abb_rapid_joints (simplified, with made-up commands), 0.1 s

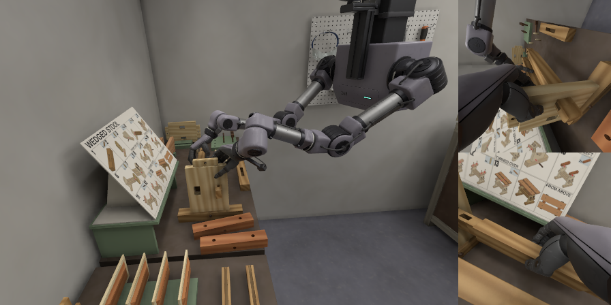R joints 46 -6 59 -2 -65 24, 734 -188 933, 7 28 -96, 96 -27 -1, 26, tips 15 25 124, 22 67 125, 5 67 125, -12 66 122, -32 66 109. L joints 49 -12 65 37 -82 -114, 714 24 992, 68 -22 -70, 34 94 3, 18, tips 15 -29 124, 22 -63 125, 5 -63 125, -12 -63 121, -30 -58 109. Torso joints 624. Base. Camera 922 779 1416, -29 -87 -40, -94 34 -5
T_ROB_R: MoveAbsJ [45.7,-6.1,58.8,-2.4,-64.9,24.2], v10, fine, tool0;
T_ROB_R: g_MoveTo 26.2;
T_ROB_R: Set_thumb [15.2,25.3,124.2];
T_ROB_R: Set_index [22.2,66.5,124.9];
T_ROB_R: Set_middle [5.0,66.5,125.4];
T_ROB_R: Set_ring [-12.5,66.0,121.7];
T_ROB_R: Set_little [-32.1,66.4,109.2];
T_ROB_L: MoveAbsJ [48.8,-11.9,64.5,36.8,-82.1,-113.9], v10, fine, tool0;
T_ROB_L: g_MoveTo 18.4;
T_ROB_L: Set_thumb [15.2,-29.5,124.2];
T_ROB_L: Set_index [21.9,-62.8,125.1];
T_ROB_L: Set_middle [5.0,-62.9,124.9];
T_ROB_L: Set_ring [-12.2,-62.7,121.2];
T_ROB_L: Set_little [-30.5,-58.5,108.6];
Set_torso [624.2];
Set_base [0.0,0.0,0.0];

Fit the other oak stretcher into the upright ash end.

T_ROB_R: MoveAbsJ [46.3,-6.6,57.8,-3.1,-64.5,24.6], v50, fine, tool0;
T_ROB_R: g_MoveTo 11.3;
T_ROB_R: Set_thumb [16.7,56.5,113.1];
T_ROB_R: Set_index [21.2,51.7,120.0];
T_ROB_R: Set_middle [5.0,57.7,122.0];
T_ROB_R: Set_ring [-12.5,60.0,119.9];
T_ROB_R: Set_little [-36.1,65.2,109.2];
T_ROB_L: MoveAbsJ [48.8,-11.8,64.5,37.0,-82.1,-113.9], v10, fine, tool0;
T_ROB_L: g_MoveTo 3.4;
T_ROB_L: Set_thumb [18.5,-55.3,115.2];
T_ROB_L: Set_index [20.8,-47.7,119.4];
T_ROB_L: Set_middle [5.0,-54.8,121.3];
T_ROB_L: Set_ring [-12.2,-59.1,120.2];
T_ROB_L: Set_little [-31.1,-57.9,109.4];
Set_base [0.0,0.2,0.0];
